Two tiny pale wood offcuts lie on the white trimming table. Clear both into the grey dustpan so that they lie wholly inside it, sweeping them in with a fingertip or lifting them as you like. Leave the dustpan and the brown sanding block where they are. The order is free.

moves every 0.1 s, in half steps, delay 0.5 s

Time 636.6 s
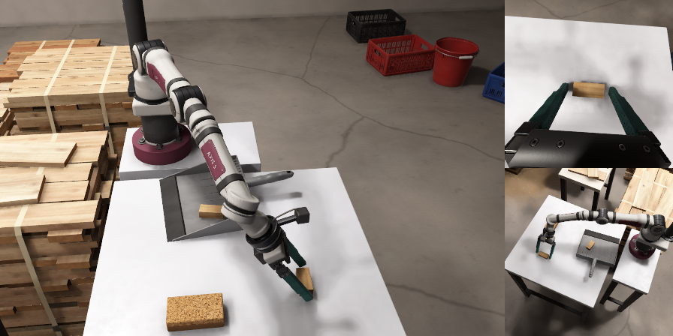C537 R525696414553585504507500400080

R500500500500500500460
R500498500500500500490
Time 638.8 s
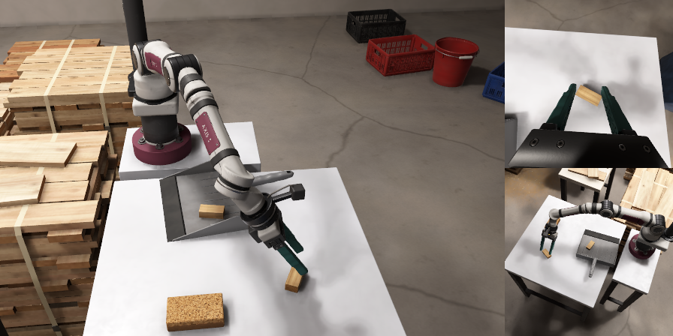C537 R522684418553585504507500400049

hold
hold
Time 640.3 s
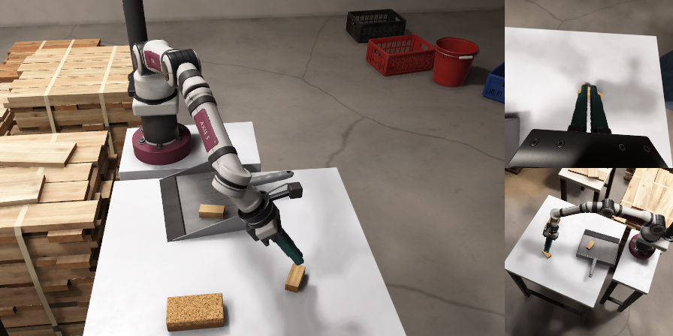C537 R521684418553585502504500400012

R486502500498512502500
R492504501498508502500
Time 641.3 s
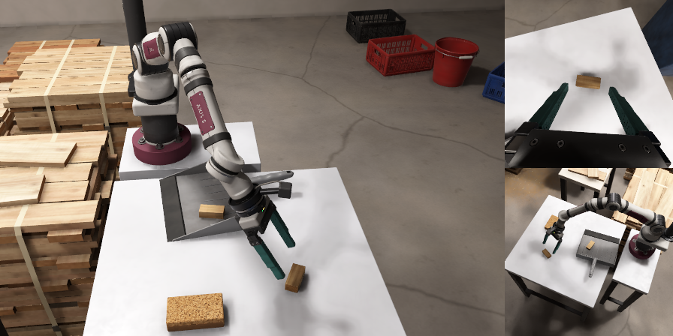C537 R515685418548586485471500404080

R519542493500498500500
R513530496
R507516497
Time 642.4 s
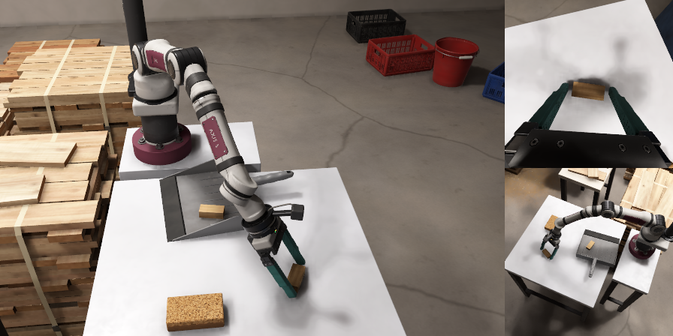C537 R521697416548587486473500404080

R498474502500500500490
R492456509
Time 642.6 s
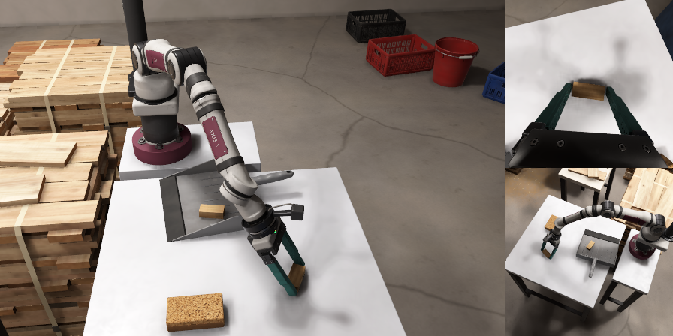C537 R521697416548587487473500404061

R489446516
R487454516
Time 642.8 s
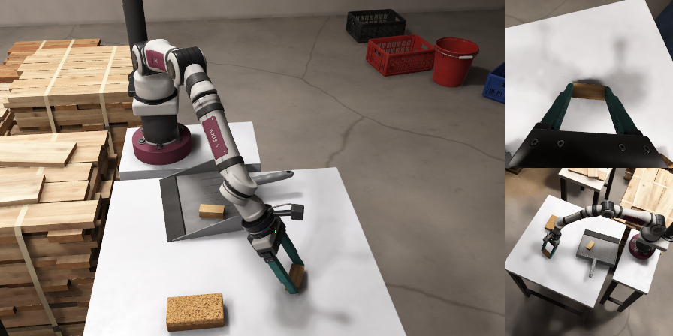C537 R521696416548587487473500404059

R488470514
R492486509
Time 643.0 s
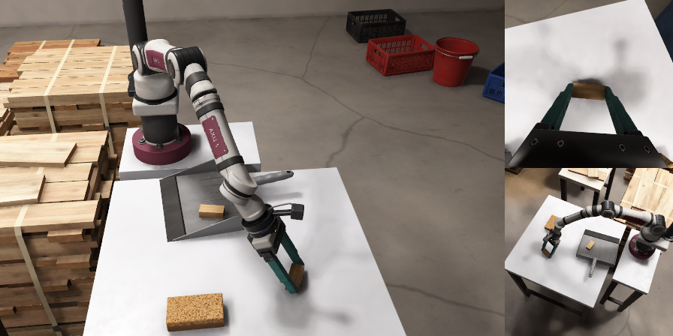C537 R521696416548587487473500404059

hold
hold
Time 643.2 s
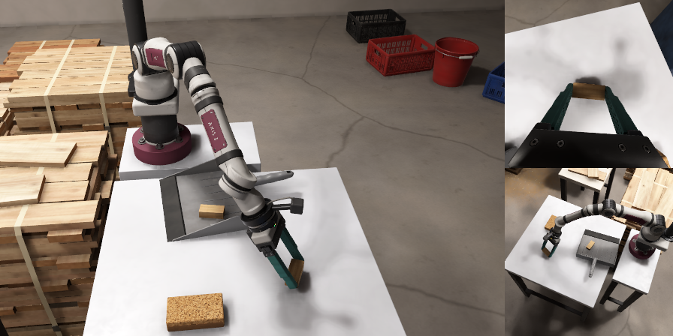C537 R520691417548586486473500404059

hold
R492496513500498500500
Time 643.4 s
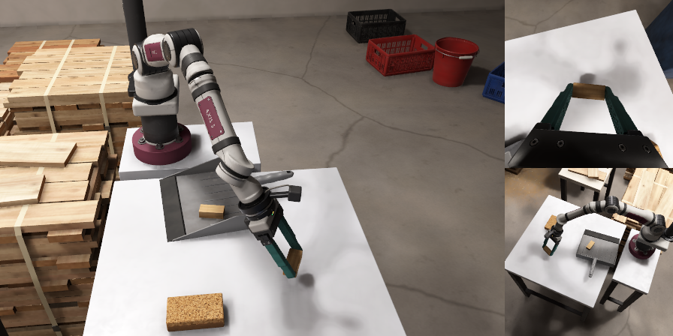C537 R519686418548587486473500404059

R483490528502494500500
R469484552502488500500
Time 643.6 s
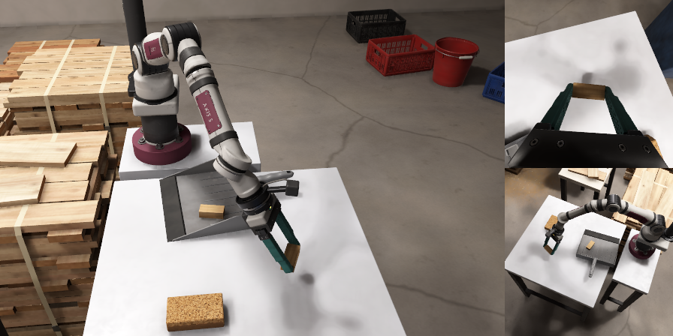C537 R518684420548587486473500404059

R458478572504482501500
R447478589504476503500
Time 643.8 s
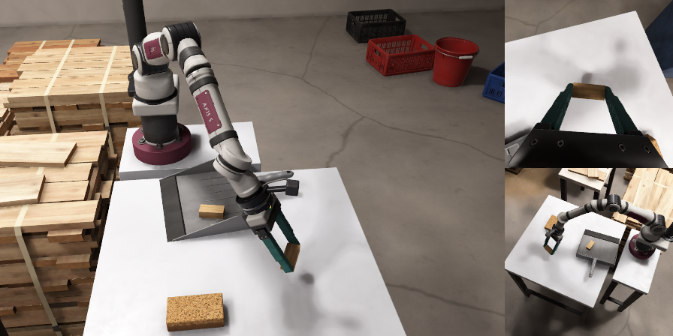C537 R518684420548587487473500404059

R444480596504474503500
R441484600502472500500
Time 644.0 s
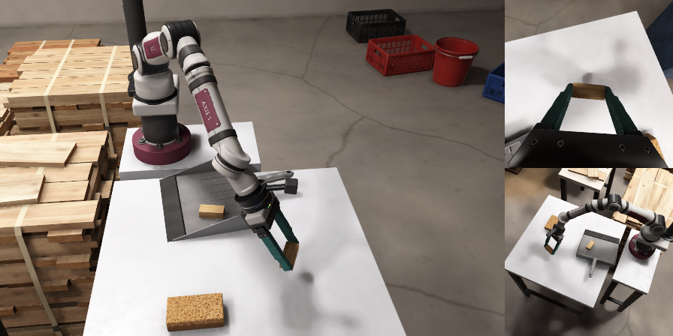C537 R516683422548587487475500403059

R441488600500468500500
R441494602500466500500
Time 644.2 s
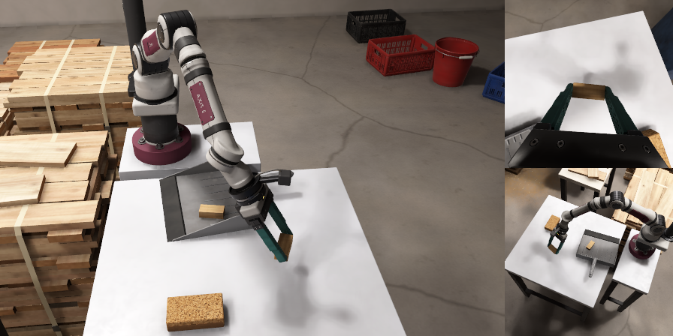C537 R512681429549586490480500402059

R439498601500466500500
R439504600500466500500
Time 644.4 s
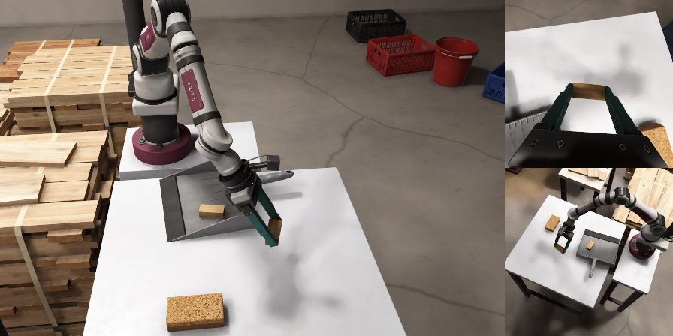C537 R508680436549587494487500401059

R441512600500468500500
R441522598500468500500
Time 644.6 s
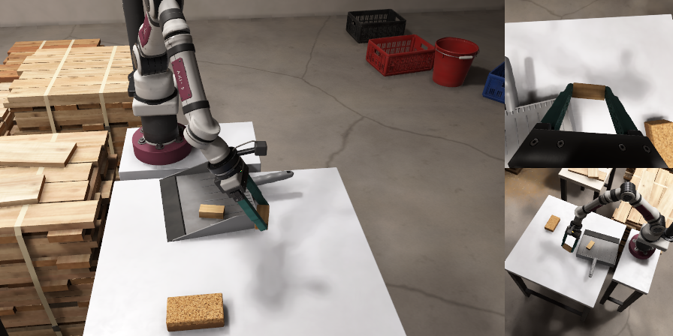C537 R501678449550587499499500400059

R442534594500470500500
R450548585502474502500
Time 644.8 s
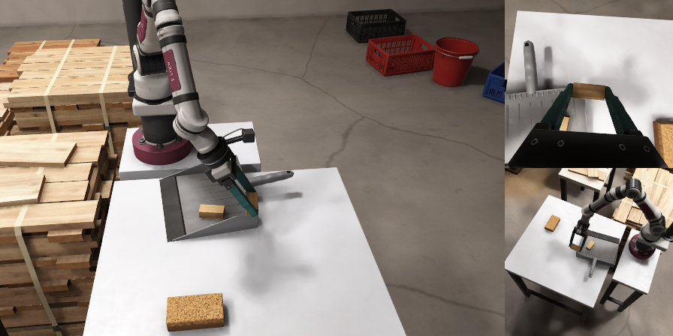C537 R496677457550586503508499400059

R458560574504480503500
R469560552506488503500
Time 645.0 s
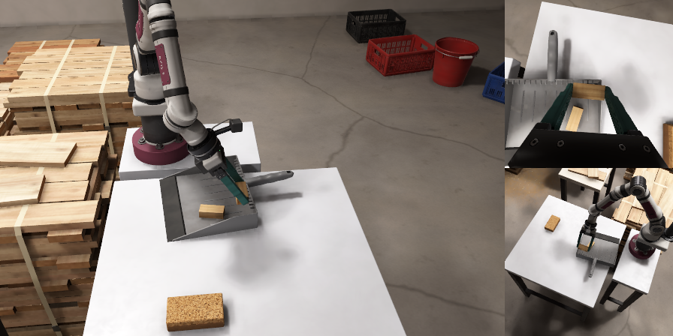C537 R488678469550586509521498402059

R481550529503494505500
R492534513
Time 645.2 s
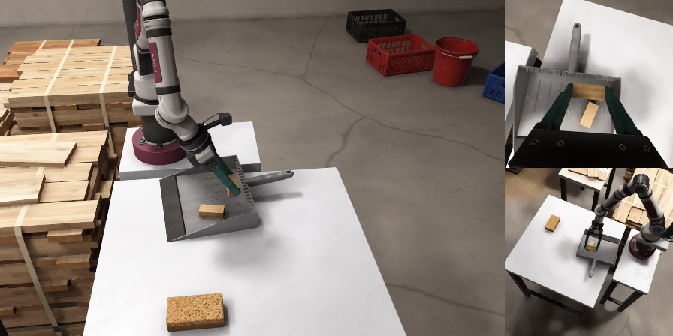C537 R484680476549586512529497404059

R495522505500498502521
hold
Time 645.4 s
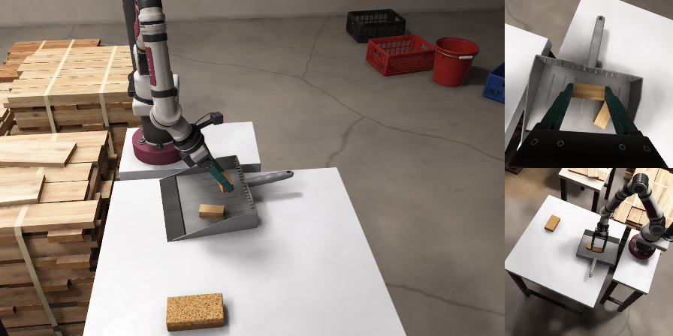C537 R479685485548586517537498407059

hold
hold
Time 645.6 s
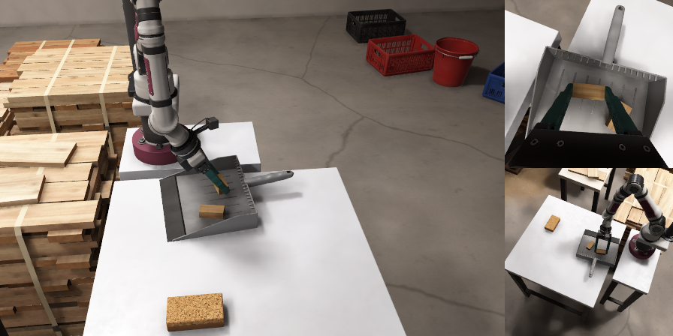C537 R476692489547586520540500408059

hold
hold
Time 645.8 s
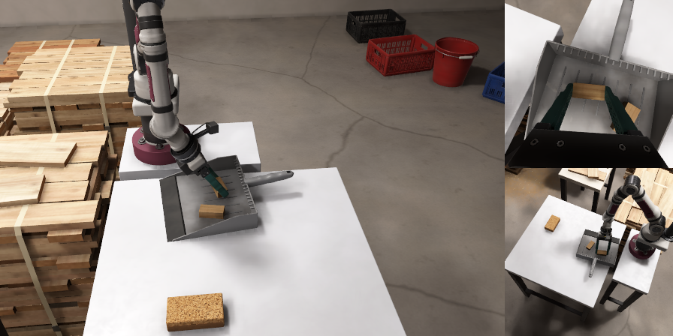C537 R476695490546587520541500409059

R500490500
R500476500
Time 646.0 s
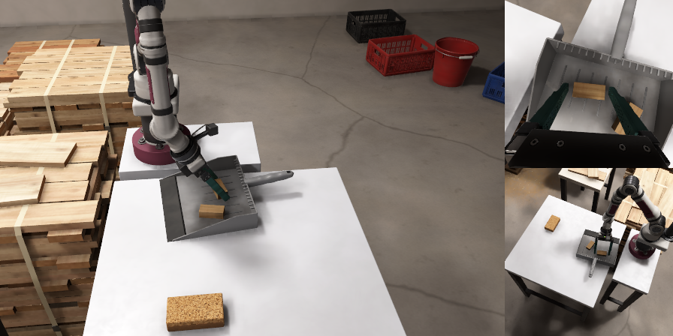C537 R475696490546587521541500409080

R496454497500500498500
R493434495
R483420491500500498500
R477416490
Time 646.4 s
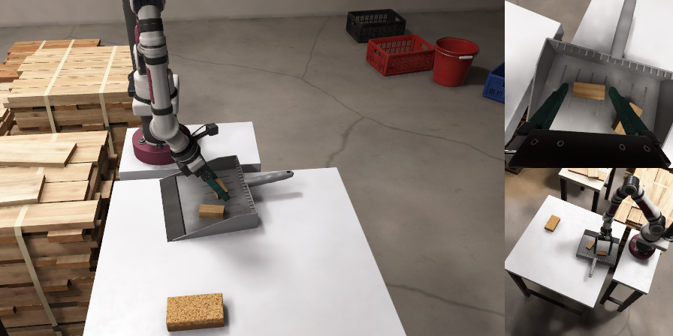C537 R475695490545587521541500409080

R474424488
R474438488
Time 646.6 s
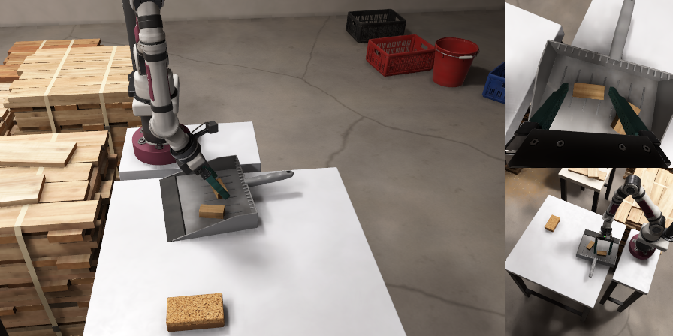C537 R475693490545587520541500409080

R477456490502500502500
R485474493
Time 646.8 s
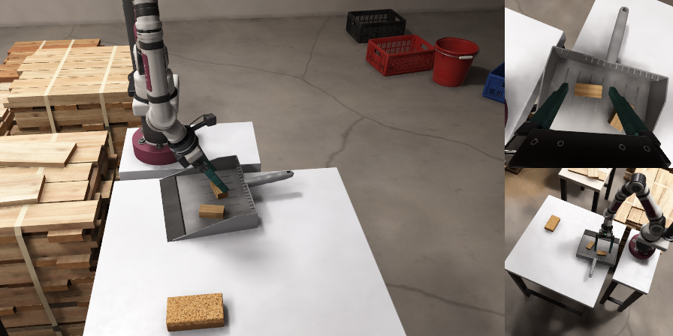C537 R475687490546586520541499409080

R492488497
hold
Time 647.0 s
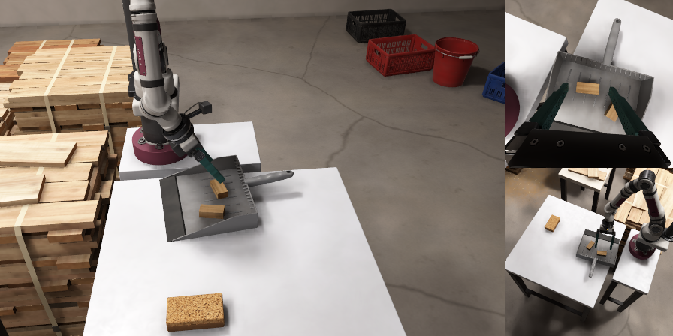C537 R472676489547586520541499409080

hold
hold
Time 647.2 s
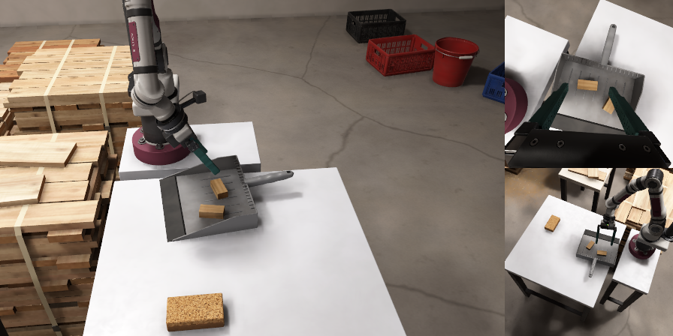C537 R470671487547586520541499409080

hold
hold
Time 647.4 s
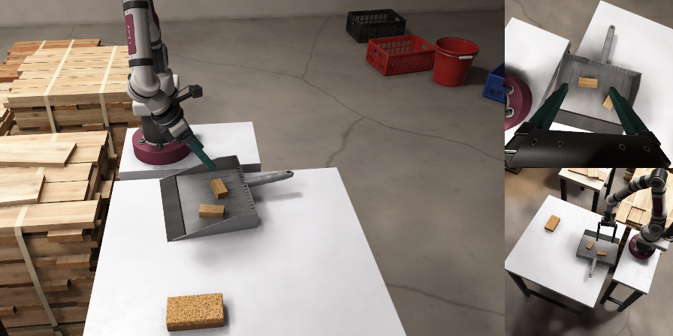C537 R468668487546587520541500409080

hold
hold
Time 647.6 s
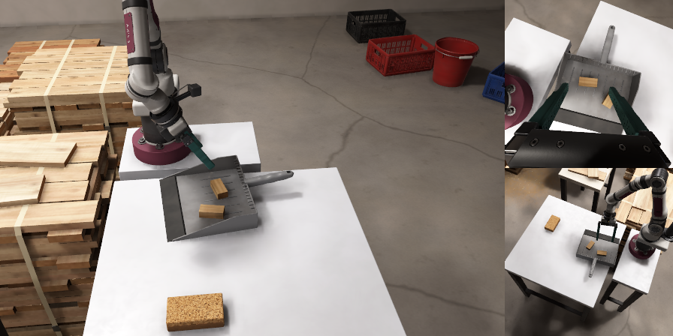C537 R467668487546587520541500409080

hold
hold
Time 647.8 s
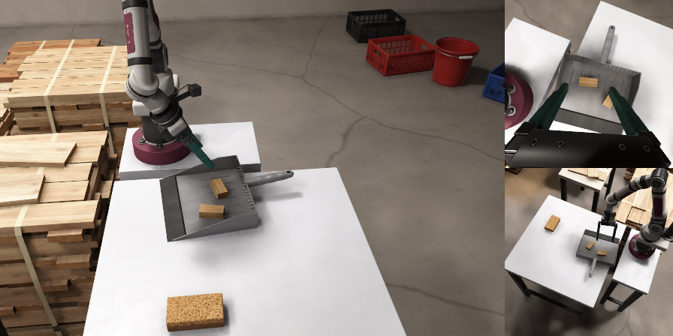C537 R467668487546587520541500409080

hold
hold
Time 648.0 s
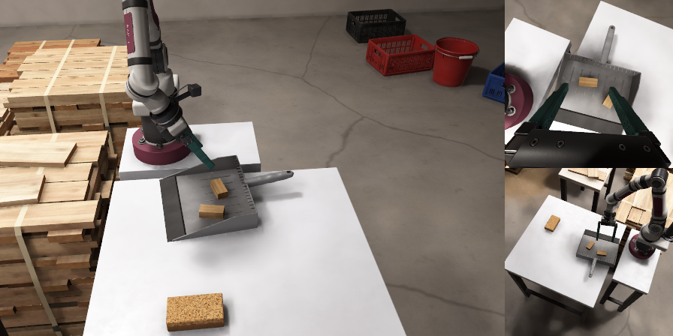C537 R467668487546587520541500409080

hold
hold
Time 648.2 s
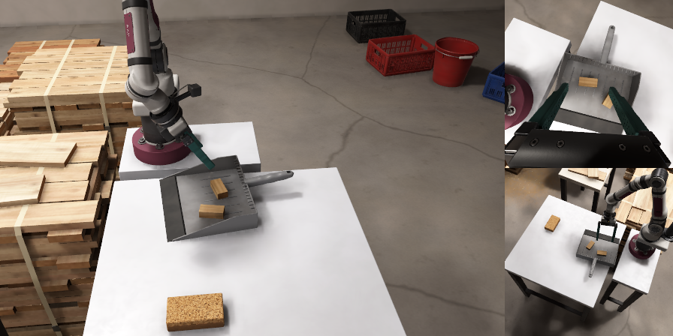C537 R467668487546587521541500409080

done
